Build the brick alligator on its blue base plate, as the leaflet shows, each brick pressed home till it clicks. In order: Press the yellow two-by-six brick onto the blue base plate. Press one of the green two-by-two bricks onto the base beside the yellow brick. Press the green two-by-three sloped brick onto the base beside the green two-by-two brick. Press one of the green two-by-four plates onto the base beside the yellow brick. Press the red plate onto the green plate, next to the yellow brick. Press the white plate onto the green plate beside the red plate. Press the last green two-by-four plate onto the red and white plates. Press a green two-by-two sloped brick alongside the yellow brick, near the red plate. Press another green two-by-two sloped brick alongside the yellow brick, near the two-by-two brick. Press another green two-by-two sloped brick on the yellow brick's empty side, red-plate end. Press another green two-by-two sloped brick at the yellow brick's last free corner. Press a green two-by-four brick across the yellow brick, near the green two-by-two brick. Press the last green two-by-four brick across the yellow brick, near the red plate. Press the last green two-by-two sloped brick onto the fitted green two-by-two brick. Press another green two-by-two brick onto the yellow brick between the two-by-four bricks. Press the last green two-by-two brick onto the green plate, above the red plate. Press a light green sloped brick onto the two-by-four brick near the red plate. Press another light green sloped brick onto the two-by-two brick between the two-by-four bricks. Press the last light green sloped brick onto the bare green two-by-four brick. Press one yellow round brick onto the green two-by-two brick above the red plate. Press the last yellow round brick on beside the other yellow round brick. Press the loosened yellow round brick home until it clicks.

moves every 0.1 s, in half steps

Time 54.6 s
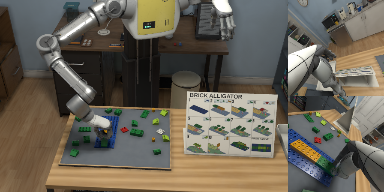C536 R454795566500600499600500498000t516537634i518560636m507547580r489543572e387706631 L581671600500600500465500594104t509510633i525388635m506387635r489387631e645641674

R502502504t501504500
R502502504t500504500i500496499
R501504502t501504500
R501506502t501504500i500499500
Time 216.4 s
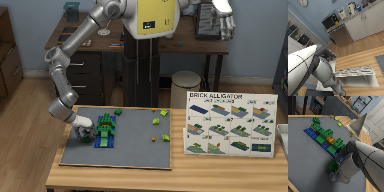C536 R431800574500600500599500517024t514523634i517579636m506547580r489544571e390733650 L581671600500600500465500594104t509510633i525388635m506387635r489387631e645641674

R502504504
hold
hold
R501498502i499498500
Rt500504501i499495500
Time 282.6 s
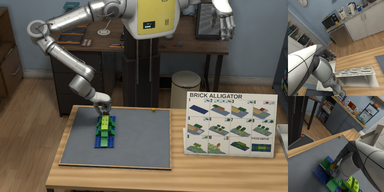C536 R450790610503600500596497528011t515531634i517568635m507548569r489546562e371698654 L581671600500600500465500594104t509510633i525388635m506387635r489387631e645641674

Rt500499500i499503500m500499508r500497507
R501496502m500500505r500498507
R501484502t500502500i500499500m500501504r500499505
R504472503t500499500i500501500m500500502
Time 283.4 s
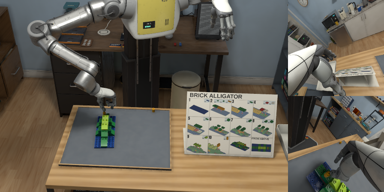C536 R456784612503600500592497539014t515530634i516572636m507548578r489543571e373697650 L581670600500600500465500594104t509510633i525388635m506387635r489387631e645641674

R606498538501432502500m500500502
R622498544500420500500
R630498545498416501500
R630500547499414503500
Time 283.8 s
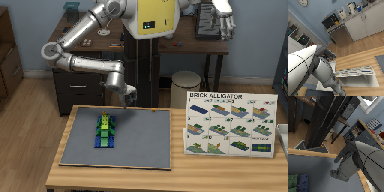C536 R484784622501600501550499587014t515530634i516572636m507547580r489543571e391717633 L581671600500600500465500594104t509510633i525388635m506387635r489387631e645641674

R630512547499414503500
R628526546498418501500
R613534542498428501500
R592534536500440500500
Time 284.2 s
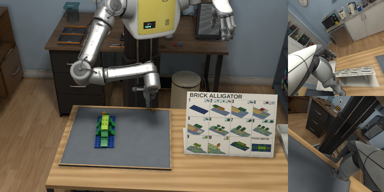C536 R510790630500600500493500600014t515530634i516572636m507547580r489543571e426733616 L582671600500600500465500594104t509510633i525388635m506387635r489387631e645641674

R558528524500462500500
R528520513499482498500
R509510505499494498500
R499502503
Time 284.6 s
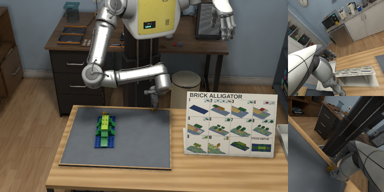C536 R516794633500600500480500598014t515530634i516572636m507547580r489543571e439736613 L582670601500600500465500594104t509510633i525388635m506387635r489387631e645641674

hold
hold
hold
hold
R498500501
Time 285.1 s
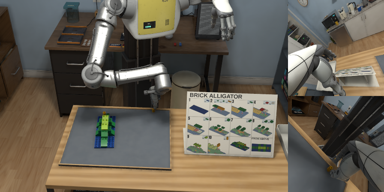C536 R516794633500600500480500598014t515530634i516572636m507547580r489543571e439736614 L582671600500600500465500594104t509510633i525388635m506387635r489387631e645641674

hold
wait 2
R499504503
R499510503
R499518503
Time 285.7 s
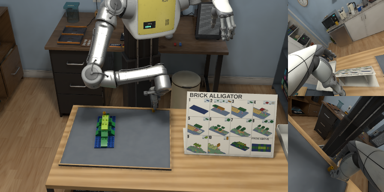C536 R515796633500600500480500598014t515530634i516572636m507547580r489543571e439737614 L582671600500600500465500594104t509510633i525388635m506387635r489387631e645641674

R499522503
R499520503
R499514503
R499508503
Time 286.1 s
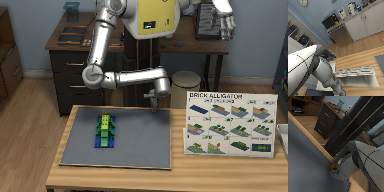C536 R515800633500600500480500598014t515530634i516572636m507547580r489543571e439738615 L582671600500600500465500594104t509510633i525388635m506387635r489387631e645641674

R500506500t500501500i500498500
Rt501504500i501494500
R499500503
Rt501504500i501494500
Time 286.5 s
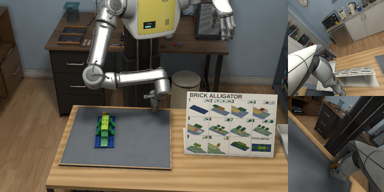C536 R515801633500600500480500598008t516533634i517567636m507547580r489543571e439739615 L582671600500600500465500594104t509510633i525388635m506387635r489387631e645641674

Rt500503500i500494500
Rt500503500i500495500
Rt500499500i500498499
Rt501510497i502489496m500500499r500501499
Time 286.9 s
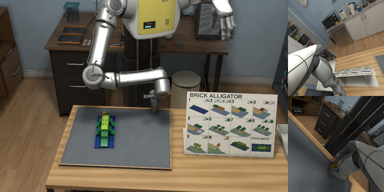C536 R515801633500600500480500598005t516534634i517564636m507548580r489543571e439739616 L582671600500600500465500594104t509510633i525388635m506387635r489387631e645641674

Rt502520493i504479492m500500496r500500497
Rt503529489i505474488r500500497
R501496502t503528489m500500497r500500497
R499484503t503528489i504474488m500500497r500500497
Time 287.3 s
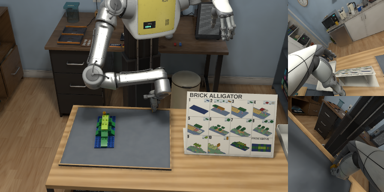C536 R516801633500600500480500598002t516536634i517561635m507548576r489543568e439739615 L582671600500600500465500594104t509510633i525388635m506387635r489387631e645641674

R498470501t503528489m500500497r500500497
R493458499499498498500t503528489m500500497r500501497
R482448495500496500500t503527489m500500497r500501497
R456442486500494500500t503527489m500500497r500501497
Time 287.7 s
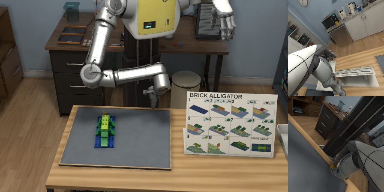C536 R514794632501600500479501598002t516536634i517561635m507548573r489544564e437735613 L582671600500600500465500594104t509510633i525388635m506387635r489387631e645641674

R426444475500488500500t503527489m500500497r500501497
R400462465500484500500t503527489m500500497
R385482461501482502500t502527489m500501497r500501498e416426491
R378494458501480502500t502527489r500502499e417422497
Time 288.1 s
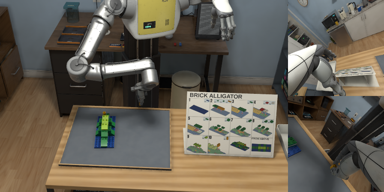C536 R497784626501600499470501595002t516536634i517562635m507548569r489545561e421722611 L582671600500600500465500594104t509510633i525388635m506387635r489387631e645641674

R378498458501480502500t502527489e419434511
R378500458501480502500t502527489
R381500459501480502500t502527489
R394496463501482502500t502527489
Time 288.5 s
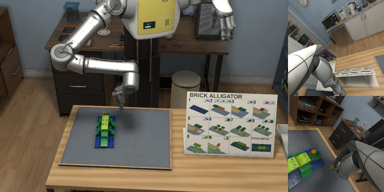C536 R468784616501600500454500589003t516536634i517562635m507549568r489547560e403709615 L582671600500600500465500594104t509510633i525388635m506387635r489387631e645641674

R413494470499486503500t502527489
R443494483499492503500t502527489
R472492493498496501500t502527489
R490494498498498501500t502527489
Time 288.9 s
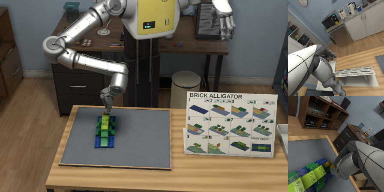C536 R455783611501600500448500586003t516536634i517562635m507549568r489547560e396702619 L581671600500600500465500594104t509510633i525388635m506387635r489387631e645641674

Rt502527489
R501498502t502527489
Rt502527489
Rt502527489
Rt502527489
Rt502527489
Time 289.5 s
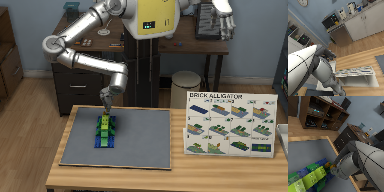C536 R455783611501600500448500585003t516536634i517562635m507549568r489547560e396702619 L581671600500600500465500594104t509510633i525388635m506387635r489387631e645641674

R504498503t502527489
Rt502527489
Rt502527489
Rt502527489
Rt502527489
R499500503503500501500t502527489
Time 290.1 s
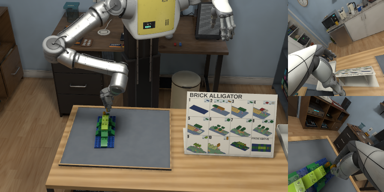C536 R455783611501600500448500585003t516536634i517562635m507549568r489547560e396702619 L581671600500600500465500594104t509510633i525388635m506387635r489387631e645641674

R499502503507500501500t502527489
R501506502510500502500t502527489
R501514502t502527489
R499518503t502527489
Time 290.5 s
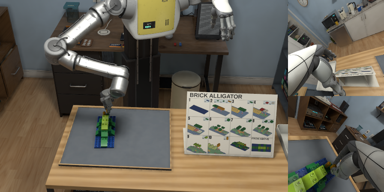C536 R455785611499600505448495585003t516536634i517562635m507549568r489547560e398704618 L582671600500600500465500594104t509510633i525388635m506387635r489387631e645641674

R497518504t502527489
R499512503t502527489
R499508503t502527489
R499506503t502527489
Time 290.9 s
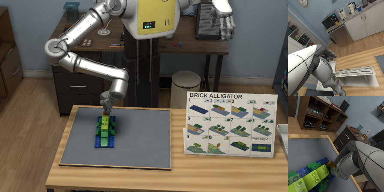C536 R454788611500600505448495585003t516536634i517562635m507549568r489547560e398706619 L581670600500600500465500594104t509510633i525388635m506387635r489387631e645641674

R501508502t502527489
R501506502t501527489
Rt501527489i505473487
Rt501527489
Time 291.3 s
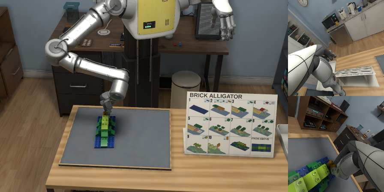C536 R454789611500600505448495585003t516537634i518562635m507549568r489547560e398706619 L582670600500600500465500594104t509510633i525388635m506387635r489387631e645641674

Rt501527489
Rt501526489
Rt501527489
Rt501527489
R499498503t501526489
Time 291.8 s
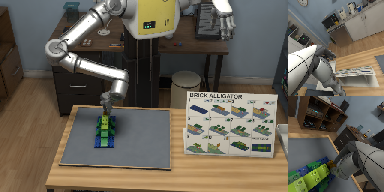C536 R454789611500600505448495585003t516537634i518562635m507549568r489547560e398706619 L582671600500600500465500594104t509510633i525388635m506387635r489387631e645641674

R499496503t501526489
Rt502527489
R499496503t502527489
R499500503t502527489
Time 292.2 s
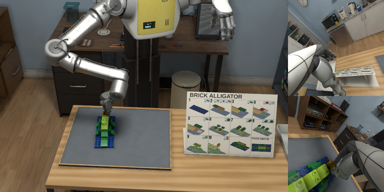C536 R454789611499600505448495585003t516537634i518562635m507549568r489547560e398706619 L581671600500600500465500594104t509510633i525388635m506387635r489387631e645641674

R499504503t502527489
R501506502t502527489
R501510502t502527489
R501512502t502527489
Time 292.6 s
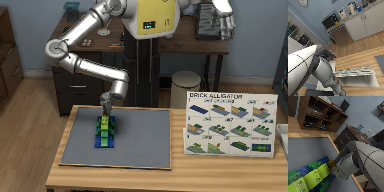C536 R454790611499600505448495585002t516537633i518562635m507549568r489547560e398707619 L582670600500600500465500594104t509510633i525388635m506387635r489387631e645641674

R501512502t502526489
R501514502t502526489
Rt502526490
R499512503t502526490
Rt502526490
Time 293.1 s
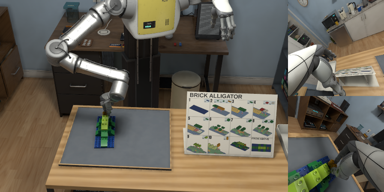C536 R454790611499600505448496585002t516537633i518562635m507549568r489547560e398707619 L582671601500600500465500594104t509510633i525388635m506387635r489387631e645641674

Rt502526490
R499506503t502526490
R499498503t502526490
R501492502t503526490
R501486502t503526489
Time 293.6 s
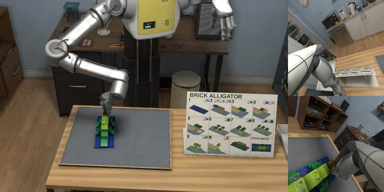C536 R454790611499600505448495585003t516537633i518562635m507549568r489547560e398707619 L582671600500600500465500594104t509510633i525388635m506387635r489387631e645641674

R501486502t503526489
Rt503527489
Rt503527489
R502496504t503527489
